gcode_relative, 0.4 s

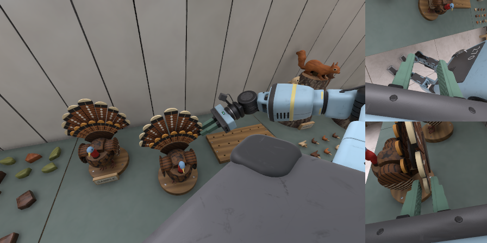R 405 -375 173, 35 79 -50, 91 -41 0, 17. L 329 257 410, 0 -70 -71, -72 -49 48, 37. Base. Head -40 42. Camera 147 -54 581, 57 -48 -66, -64 -77 0

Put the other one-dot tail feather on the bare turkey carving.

T1 G91 G1 X-37.1 Y-46.1 Z25.0 A0.0 B0.0 C0.0 S44.9
